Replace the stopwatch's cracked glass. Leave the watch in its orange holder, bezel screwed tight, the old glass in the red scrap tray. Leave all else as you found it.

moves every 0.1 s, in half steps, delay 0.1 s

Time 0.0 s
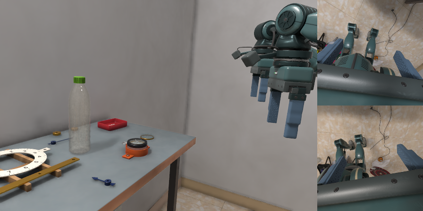C510 R581528438499600499519501598110e648509438 L563534365500600500519500598110e596504303

hold
R500496500 L500496500
R500484500e500484500 L500484500e500484500
R500468500e500466500 L500468500e500466500
R500454500e498456499 L500454500e500458500
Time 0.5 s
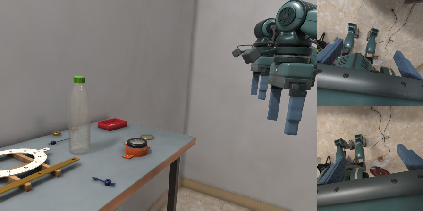C510 R581525438499600499519501598110e647507438 L563531365500600500519500598110e596503303

R500446500e496456495 L500446500e500460504
R500454500e496458498 L500454500e498460504
R500460500e500460500 L500460500e500460500
R500462500e502460501 L500462500e501460498
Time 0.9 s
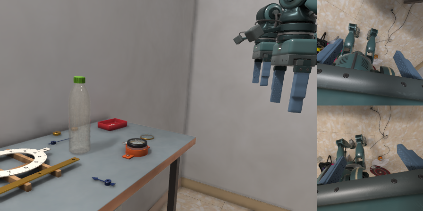C510 R581515438499600499519501598110e647498437 L563520365500600500519500598110e596494304

R500460500e500460500 L500460500e500460500
R500462500e502460501 L500460500e500460500
R500464500e502460501 L500464500e501458498
R500472500e506462506 L500472500e501458494
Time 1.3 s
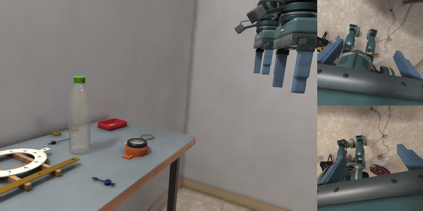C510 R581506438499600499519501598110e647489437 L563511365500600500519500598110e596485304

R500486500e504478505 L500486500e501472494
R500496500
hold
hold
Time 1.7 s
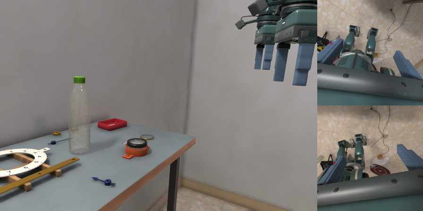C510 R581503438499600499519501598110e648484438 L563509365500600500519500598110e596479303

hold
B501499501
B506496503
B513491508
B521485513
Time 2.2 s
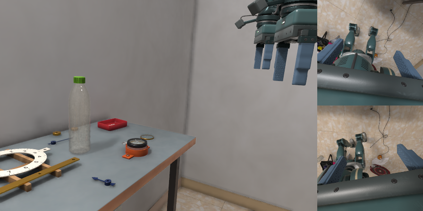C510 R580503438499600499519501598110e646484439 L563509365500600500519500598110e596479304

B528480517
B534476520
B539473524
B544470527
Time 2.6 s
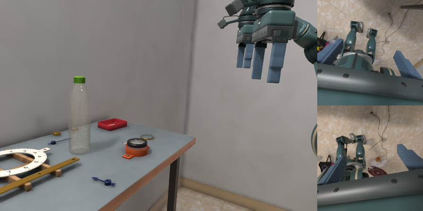C510 R565503445499600499514501599110e632484449 L552509372500600500514500599110e588479311

B547467528
B549466529
B550466530
B550467530
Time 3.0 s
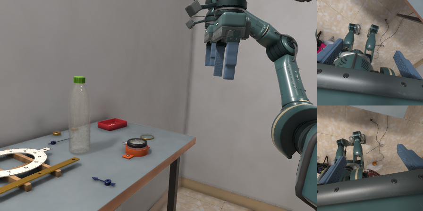C510 R538503455500600499505501600110e604484464 L531509381500600500505500600110e572479324

B548468529
B544469527
B540472524
B535476521
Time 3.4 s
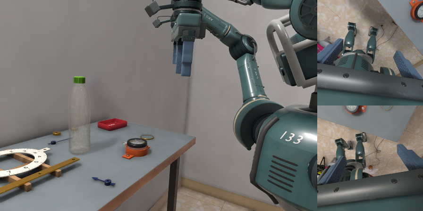C510 R509503463500600499496501600110e575484478 L509509388500600500496500600110e555479335

B529480518
B522484514
B515489509
B507495504
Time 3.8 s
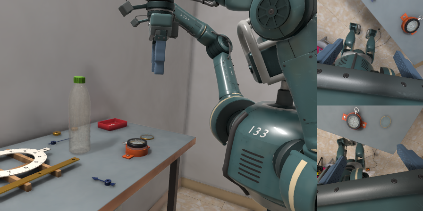C510 R491503467500600499491501600110e555484485 L495509392501600500491500600110e544479342

hold
hold
hold
hold
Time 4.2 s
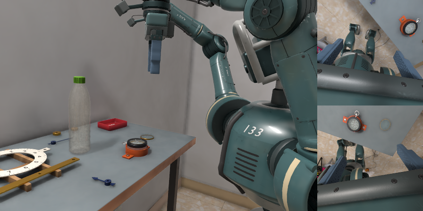C510 R489503467500600499490501599110e553484486 L494509392500600500490500599110e543479343

hold
hold
R501502498500504500473
R498514495500522500500e498506508
